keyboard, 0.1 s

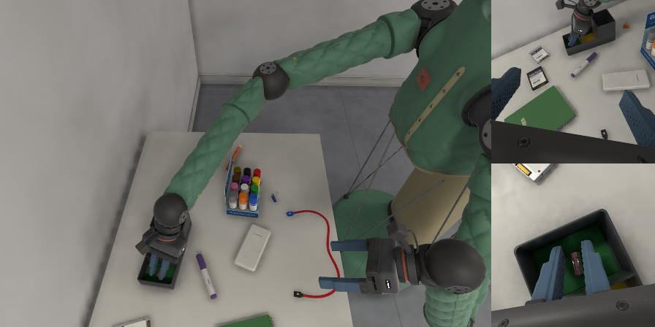R -246 884 320, -26 84 -48, -93 -8 36, 20. L 175 620 244, -87 46 20, 41 44 80, 110. Base. Camera 917, 0 78 63, 100 0 0

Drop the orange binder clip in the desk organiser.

R> d1 r5 w1
